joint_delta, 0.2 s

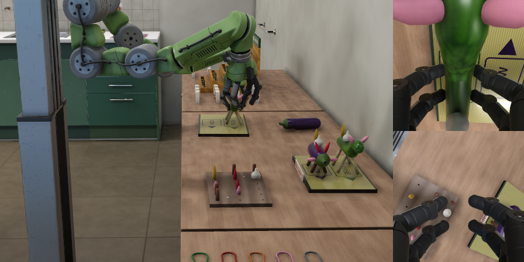R joints 14 1 79 37 137 154 79, 555 -228 254, 9 33 -94, 84 48 25, 25, tips 18 -21 147, 18 20 147, -18 21 146, -18 -21 147. L joints 16 32 6 69 44 -132 29, 591 361 97, 2 8 -100, -100 4 -1, 29, tips 19 23 146, 18 -23 146, -18 -23 146, -18 23 146. Torso joints 779. Base. Camera 349 -1936 646, 3 96 -27, 100 -4 0

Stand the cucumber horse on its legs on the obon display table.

R500501500500500500500499t500499500i500500500m500500500r500500500 L501498498501496507495501t500501500i500499500m500499500r500500500 B500500500
